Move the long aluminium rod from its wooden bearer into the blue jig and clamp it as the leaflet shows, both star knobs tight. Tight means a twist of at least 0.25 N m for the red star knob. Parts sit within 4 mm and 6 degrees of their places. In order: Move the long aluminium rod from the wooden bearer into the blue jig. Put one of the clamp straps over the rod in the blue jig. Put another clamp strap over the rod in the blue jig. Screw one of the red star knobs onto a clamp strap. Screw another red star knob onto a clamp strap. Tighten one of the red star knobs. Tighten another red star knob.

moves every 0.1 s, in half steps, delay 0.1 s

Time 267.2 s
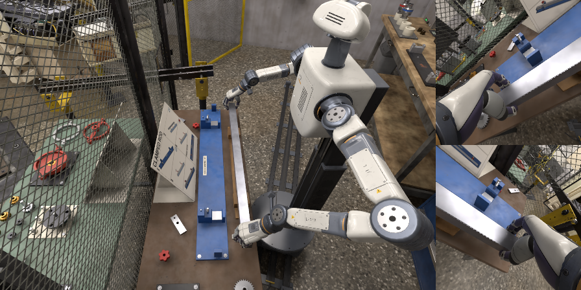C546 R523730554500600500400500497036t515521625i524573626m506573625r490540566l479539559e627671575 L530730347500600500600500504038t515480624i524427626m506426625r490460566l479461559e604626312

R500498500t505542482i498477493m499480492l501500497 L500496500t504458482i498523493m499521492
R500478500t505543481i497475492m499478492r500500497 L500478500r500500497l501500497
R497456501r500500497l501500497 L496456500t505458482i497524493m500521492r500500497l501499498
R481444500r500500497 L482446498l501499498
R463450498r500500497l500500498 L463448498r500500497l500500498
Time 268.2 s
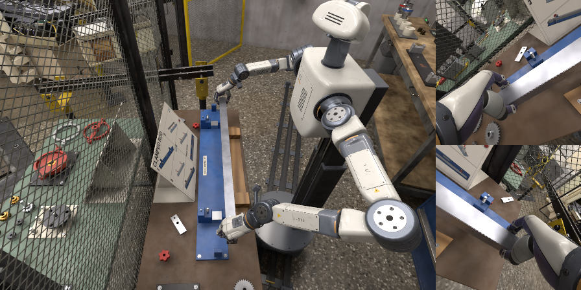C546 R506720553501600501400501497033t515524624i523572625m506572625r491540558l479539553e611669581 L513720347500600500600500504034t516477624i523428625m507428625r491460558l479460553e601628311

R438504497499500502500 L437502496
R459514498r500502499l500501499 L459512498
R482524498 L482524498m498521492r500499499l500499499
R497520501 L498520499
R502508501 L503508499
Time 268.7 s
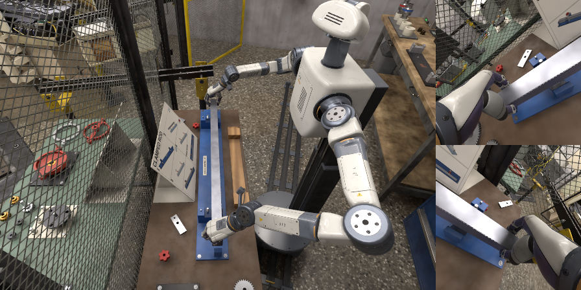C546 R495724553501600500400501497033t515524624i523572625m506572625r490542556l478541551e598673580 L502724346501600500600499504034t515477624i523428625m506428625r490459557l478459551e591635312

R502500501 L503500499r500498499
R502498501500500500500
hold
hold
hold
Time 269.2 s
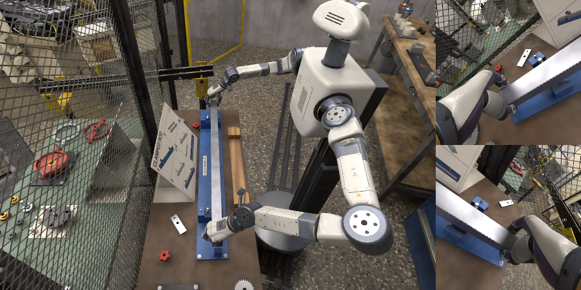C546 R495725553501600500400501497033t515524624i523572625m506572625r490542556l478541551e598674579 L502725346500600500600500503034t515477624i523428625m505428625r490457556l478458551e590636313

R503500499 L503500499
R504504500 L504504498
R504508500 L506508499
R503508502 L504508500
R502510501 L503508499
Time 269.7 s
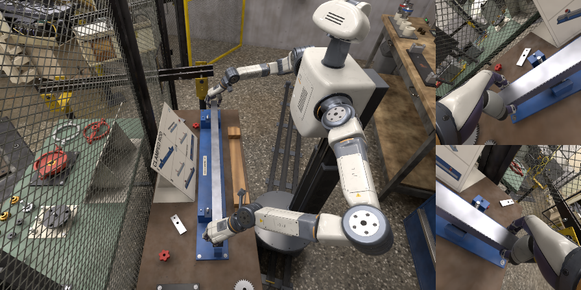C546 R495726553500600500400500496033t515524624i523572625m507572625r490542556l478541551e598675579 L502726346500600500600500503034t515477624i523428625m505428625r490457556l478458551e590636313

R502510501 L501508498
R500510500 L501510498e489502503
R502510501 L501510498e492502502
R502508501 L501510498e492502502
R502508501 L503510499
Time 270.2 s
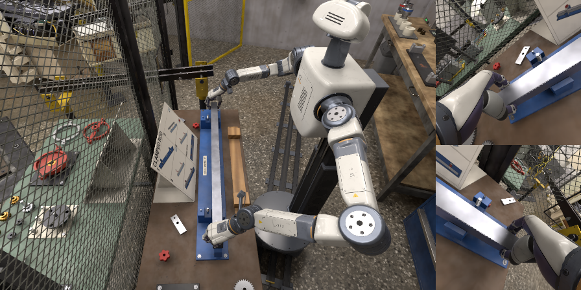C546 R496729553501600500400501496033t515524624i523572625m507572625r490542556l478541551e599676578 L502729346500600500600500503034t515477624i523428625m505428625r490457556l478458551e589637313

R502508501 L500508500
R502508501 L500508500
R502504501 L501504498
hold
L503498499
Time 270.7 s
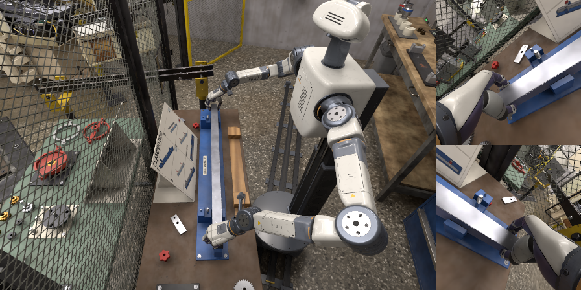C546 R496731553500600500400500496033t515524624i523572625m507572625r490542556l478541551e599677577 L502731346500600500600500503034t515477624i523428625m505428625r490457556l478458551e588638313

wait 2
R502502501t501523493i499487497m499488496 L501500498t501477493i499512497m500511496
Rt501500500i500499500m500499500 Lt501500500i500501500m500501500
Rt500498500i500502500m500502500 Lt500502500i500498500m500498500
Rt500496500i500504500m500504500 Lt500504500i500496500m500496500
Rt500490500i500508500m500508500r500499502l500499502 Lt500508500i500493500m500492500r500501502l500501501
R500500500t500492500i500508500m500508500r500497503l501498503 L502500501r500504503l501503503
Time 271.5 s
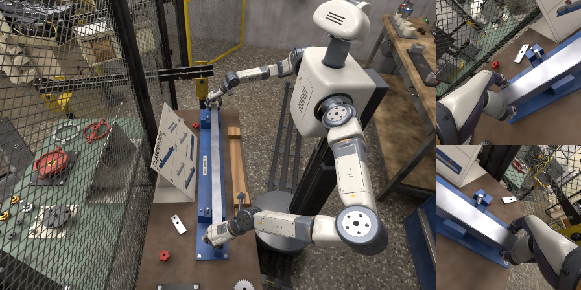C546 R496732553500600500400500497039t515521625i524575626m506575625r490542556l478541551e599677577 L502731346500600500600500504039t515480624i523426626m506426625r490457556l478458551e588638313

Rt500497500i500502500m500502500r500499506l500499505 Lt500503500i500498500m500499500r500501505l501502505
Ri500498500m500498500r500499504 Lr500501504l500501503
R500492500t500489500i500510500m500510500r500500503l500500502 L500488500t500502500i500498500m501499500r500499505l500500502
R500480500t500476500i500522500m500523500r500500502l500500502 L500466500l500500502
R500464500t500476499i500523499m500524500r500500502 L500440500r500500503
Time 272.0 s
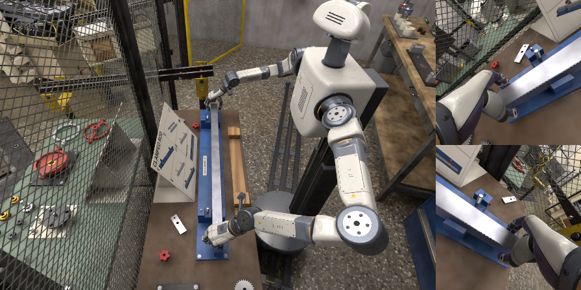C546 R496731553500600500400500497055t515512625i524582626m506582626r490540562l478539556e599677577 L503731346500600500600500504050t515486624i523421626m506421625r490459562l478461555e588638313

R500454500r500500502 L499418502l500500502
R494446499500502500500r500500502l501500502 L500400500r500500502
R482444496500504500500r500500502 L500392500r500501501l500500502
R462452493500510500500 L493390503500498500500r500501501
R447470491500514500500 L483392508500494500500l501500501
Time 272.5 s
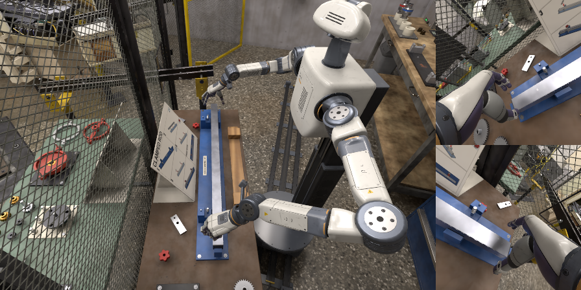C546 R494720552500600500400500498096t515489623i524604625m507605626r490540565l479539559e597673580 L503710346500600500600500504054t515488624i523419626m507419625r490459566l478461558e596630312

R437488487500518500500 L466406517501488498500
R431498486500518500500 L444426526501480498500
R431500486500518500500 L425452538501472498500t500496500i500502500m500502500
R433502487500518500500 L413476542500466500500t500488499i500506499m500505499r500499498l500500499e391530520
R433502487500518500500 L411490544500464500500t500494500i500503500m500503500r500499500l500500501
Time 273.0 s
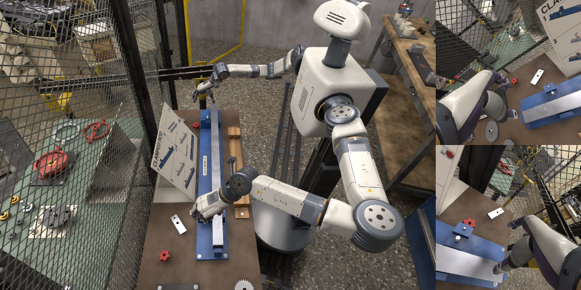C546 R479715550500600500401500513096t515489623i524604625m507605626r490540566l479539559e580680573 L492688351500600500598500518053t515487624i523419626m507419625r490460566l479461559e587631313

R433500487500518500500 L410496546497464501500t500502500i500499500m500499500r500500501l500500501
R435498488502520501500 L411506544497466501500
R435500488502520501500 L414520543500466500500
R433500487500518500500 L425536538500470500500
R433500487500518500500 L440554531499476502500
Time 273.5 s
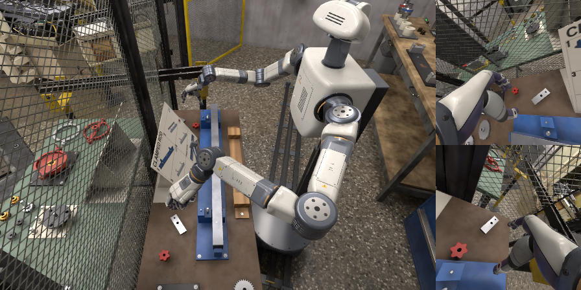C546 R462716546501600500404501529096t515489623i524604625m507605626r490540566l479539559e563684561 L469688363501600500588499547050t515485624i523421625m507420625r490460566l479461560e558639324

R436502486502518501500 L461568518499484502500e458528537
R436504486501518503500 L480572509e478526524
R442512487501516503500 L492570502499496502500e490524515
R452526489502514501500 L499570502
R465538492502510501500 L499570502
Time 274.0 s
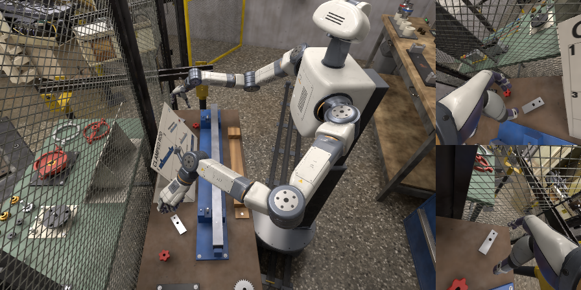C546 R445717543501600500410501544096t515489623i524604625m507606626r490540566l479539559e547682549 L460704367500600500581500558050t515485624i523420625m507420625r490460566l479461560e548646333

R479546496500506500500 L500570500
R490548501500504500500 L502570501
R496546500 L502568501
R500544500 L501568498e496524514
R501544498 L500568500e496522514
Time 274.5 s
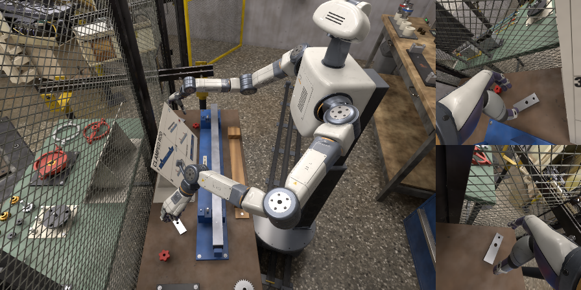C546 R439728542501600500413501549096t515489623i524604625m507606626r490540566l479539559e543682542 L460722368500600500581500559050t515485624i523420625m507420625r490460566l479461560e547654336

R501540498 L500560500
R500532500 L502548501
R500518500 L500530500
R502510501 L500516500
L500506500
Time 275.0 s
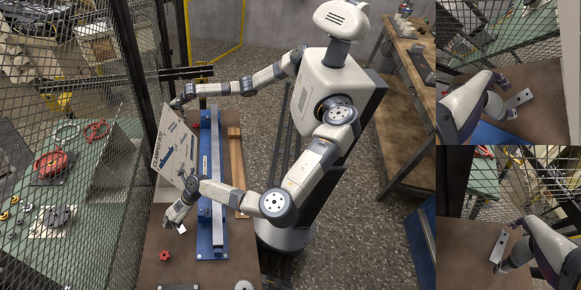C546 R439737542501600500413501549096t515489623i524604625m507606626r490540566l479539559e543684540 L460736368500600500581500559050t515485624i523420625m507420625r490460566l479461560e547659340

hold
hold
hold
R497514501499500502500 L499516502500502500500
R497528501 L501530503t500495500i500505500m500505500
R497534501 L501536503
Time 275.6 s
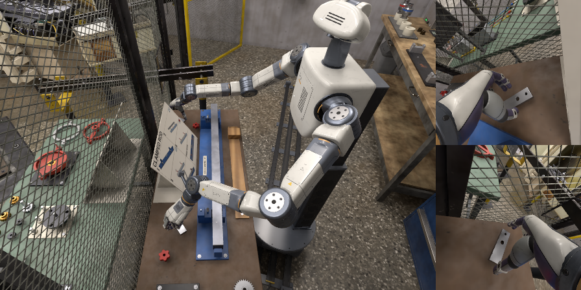C546 R439738542500600500413500549096t515489623i524604625m507606626r490540566l479539559e543684540 L460738368500600500581500558050t515485624i523420625m507420625r490460566l479461560e546660340

R498528499t500510501i500496500m500496499 L500530500t500495500i500505500m500505500
R500516500i500496500 L500518500t500496500i500505500m500505500
Rt500508501i500497500m500495500 Lt500496500i500505500m500504500
Rt500501501i500505499m500494501 Li500505500m500504500
R499502502 Lt499496500i500505500m500504500
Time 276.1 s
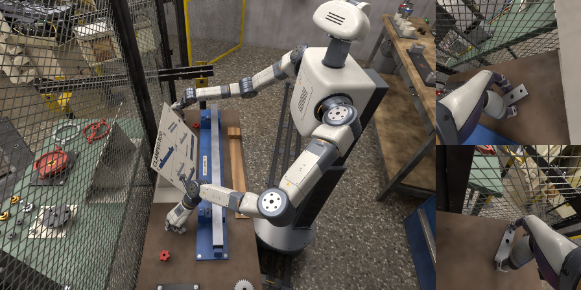C546 R439744542500600500413500549091t516495624i523600626m506601625r490540566l479539559e543685538 L460744368500600500581500558036t516479624i523428625m507428625r490460566l479461560e546663342

Rm500495500 Lt499496500i500505500m500504500
Rt500509501i500501500m500499500 Lt500495500i500501500m500504500
Rt500520502i500495501m500495500r500500498l500500498 Lt500495500m500505500
Rt500529501i500490502m500490500r500500497 Lt500499500i500502500m499500500
Ri500489503m500485500l501500497 Lt501490497i500507498m499504498r500500498l500500498
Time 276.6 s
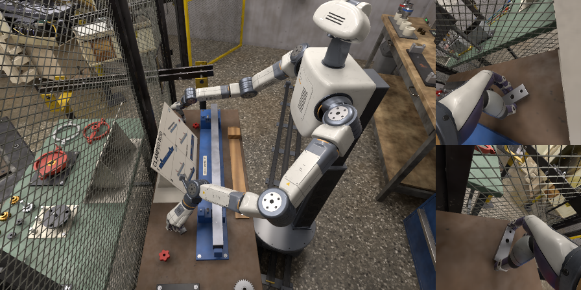C546 R439744542500600500413500549089t516496625i523601626m507599625r490540566l479539559e543685538 L460744368500600500581500558028t515475625i523432626m507433626r490460566l479461560e546663342

Rt500526500m500484499r500500497 Lt502481494i499511497m499509496r500500497
Ri499489502r500500497l501501498 Lt502476492i499513496m500512495l501500497
R500498500r500500497l500500498 L498496499m500511496r500500497
R500480500m499484500r500500497l500500498 L498480499r500500497l501499497
R500454500 L497458501
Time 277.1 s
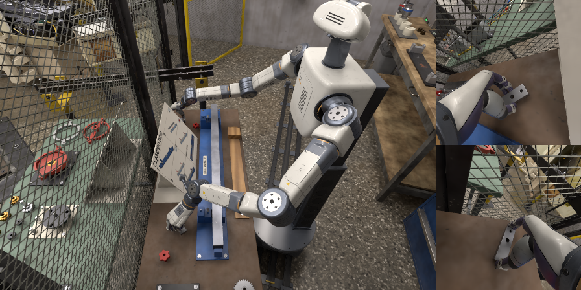C546 R439744542500600500413500549087t515498624i523600626m507599625r490540561l479540555e543685538 L460744368500600500581500558025t515473624i524434625m506434625r491460563l479461557e546663342

R499426502i500490502r500501497l500501498 L500432500r500500497l500500498e501466479
R503410499 L503412499l500500498e501458475
R512400496500496500500e505486534 L509404501500494500500r500500497l500500498e504458474
R527404491500492500500m500484500r499501499l500501498e515490540 L517408503501486498500e504466479
R550424484500484500500 L534424507501472498500r499499498l500499498e504476486
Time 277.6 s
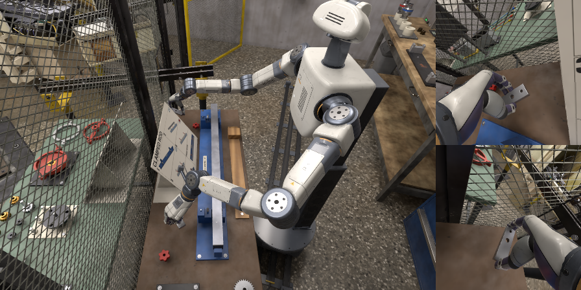C546 R439726542500600500412500548087t515498624i523600626m506599625r491541557l479541553e544683543 L460727368500600500581500559025t515473624i524434625m506434625r491460559l479460553e547655337

R571446476500478500500 L548442511500460500500e501488494
R586472471500474500500r500501499 L558466513500452500500e500500500
R591490467498472499500 L561480512500448500500r500499499l500499499e496506507
R594500467499470497500 L563492513501448498500e494512510
R593500468499470497500 L561498512501448498500e495516511
